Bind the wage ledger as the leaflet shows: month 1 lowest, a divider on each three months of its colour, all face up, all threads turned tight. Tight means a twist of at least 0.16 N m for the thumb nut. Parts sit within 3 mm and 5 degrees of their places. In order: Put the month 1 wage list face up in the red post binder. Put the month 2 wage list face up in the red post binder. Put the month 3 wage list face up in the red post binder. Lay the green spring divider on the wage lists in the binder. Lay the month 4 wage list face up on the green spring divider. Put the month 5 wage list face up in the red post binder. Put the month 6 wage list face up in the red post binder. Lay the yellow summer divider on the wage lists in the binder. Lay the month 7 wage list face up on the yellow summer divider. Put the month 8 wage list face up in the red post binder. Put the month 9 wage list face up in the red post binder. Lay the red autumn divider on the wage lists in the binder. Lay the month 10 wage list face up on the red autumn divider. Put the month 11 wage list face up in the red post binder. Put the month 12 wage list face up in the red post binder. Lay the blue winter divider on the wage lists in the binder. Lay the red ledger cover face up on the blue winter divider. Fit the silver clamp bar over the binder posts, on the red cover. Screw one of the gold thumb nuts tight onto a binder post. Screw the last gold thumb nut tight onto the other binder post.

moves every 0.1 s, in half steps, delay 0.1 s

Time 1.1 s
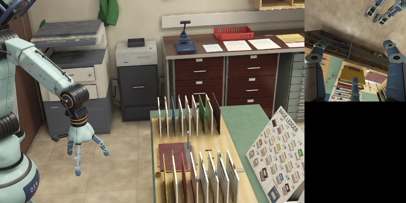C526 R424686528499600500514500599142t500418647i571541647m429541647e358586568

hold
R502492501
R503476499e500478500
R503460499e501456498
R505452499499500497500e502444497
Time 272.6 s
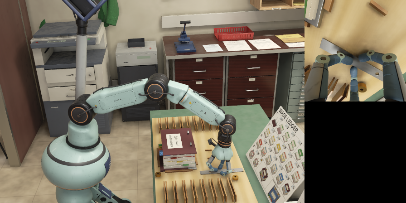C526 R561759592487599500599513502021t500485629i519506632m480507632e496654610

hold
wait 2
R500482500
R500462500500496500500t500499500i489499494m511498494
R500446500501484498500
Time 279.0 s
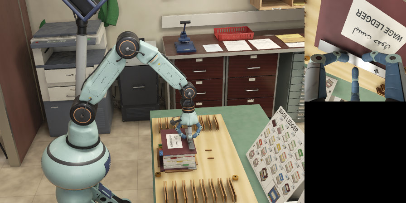C526 R531731625501600492503508600040t500469634i523514633m477513633e465610628

R525472473502492501500t500504498
R543484453502488501500t500506498
R561494436502484501500
R568500426502480501500
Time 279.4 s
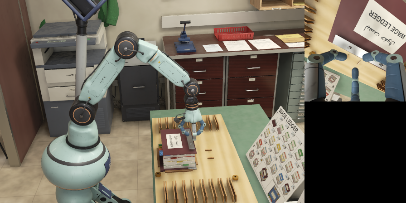C526 R538726617501600494496506600039t500471633i524514633m476514633e469613624

R568500426502478501500
R569500425502476501500
R568500426502474501500
R569502425502472501500
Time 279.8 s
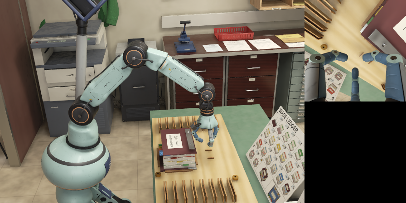C526 R553726601500600496479504598039t500472632i524514633m476514633e479624617

R569506425502472501500
R568514426503474499500
R566522430503476499500
R560540437501476498500
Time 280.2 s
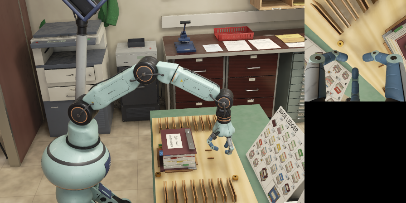C526 R568728585499600499459501591039t500472632i524514633m476514633e490643607

R546560448501478498500
R526574471501482498500
R509578492501486498500
R502562501
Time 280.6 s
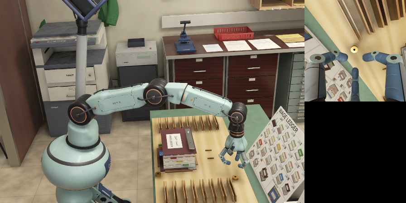C526 R576741576499600500446499584039t500472632i524514633m476514633e496661602

R502542501498496499500
R502522501
hold
hold
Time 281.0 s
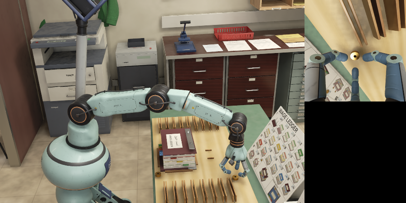C526 R577749576500600500443500582039t500472632i524514633m476514633e497664602

hold
R498480499500504500500
R498458499500508500500
R500432500501512498500
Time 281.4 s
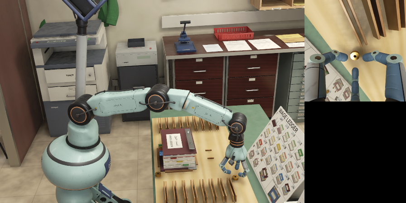C526 R576747576500600500445500583039t500472632i524514633m476514633e496661602

R496418502502516501500
R476416514502520501500
R453426528500524500500
R430444540500528500500
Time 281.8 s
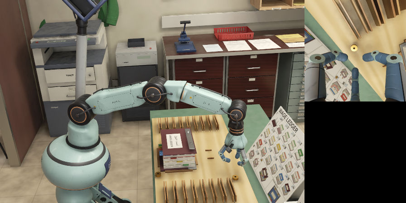C526 R573730578500600500456500590039t500472632i524514633m476514633e491645605

R417468547502530501500
R413484551502530501500
R413494551501528503500
R411498553501526503500
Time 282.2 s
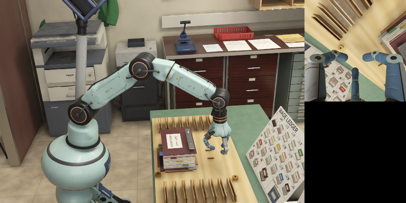C526 R555723588501600500477500597039t500472632i524514633m476514633e477623612

R411500553501526503500
R416500548501522503500
R426504543502516501500
R451510529502512501500
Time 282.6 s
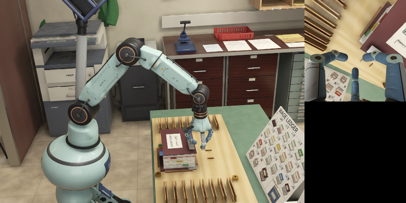C526 R536723599501600500495500600039t500472632i524514633m476514633e465611618

R472514516
R489510507501502503500
hold
hold
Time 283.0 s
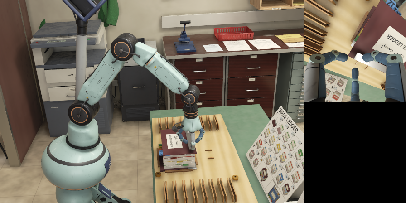C526 R531726602500600501499499600039t500472632i524514633m476514633e464610619

R500500500500500500500
R500502500
R502512501
R502524501
R500528500
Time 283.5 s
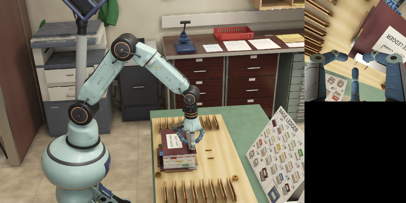C526 R531728603500600501499499600039t500472632i524514633m476514633e465611618

R499526502
R499522502
R500518500
R500512500
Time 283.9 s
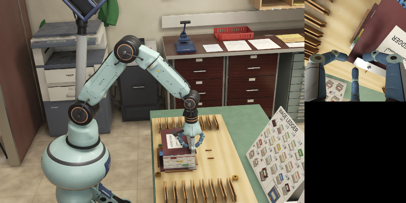C526 R531733603500600501499499600039t500472632i524514633m476514633e468613618

hold
hold
hold
R498500499
R496500500
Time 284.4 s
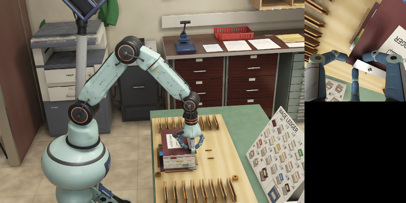C526 R531734603500600501499499600039t500472632i524514633m476514633e468613618

R494500499
R496500500
R497500501
R497500501
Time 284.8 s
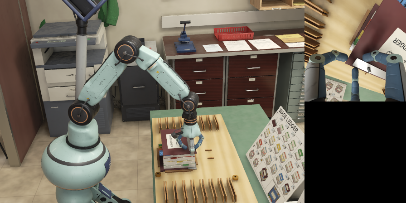C526 R530734603500600501499499600039t500472632i524514633m476514633e467612618

hold
hold
hold
R500482500
R501466498
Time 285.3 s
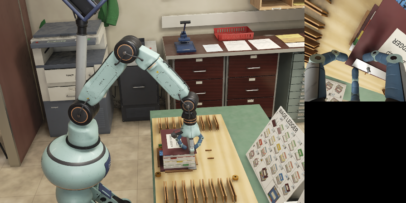C526 R529733603500600501499499600039t500472632i524514633m476514633e466612618

R514466492500496500500
R531474483500492500500
R555486469500488500500
R574494457500482500500
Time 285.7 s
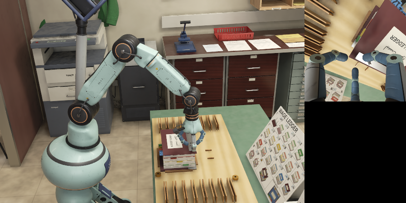C526 R536726599500600501494499600039t500472632i524514633m476514633e468613617

R584498452498478499500
R586500451498474499500
R586502451498472499500
R586506451498470499500
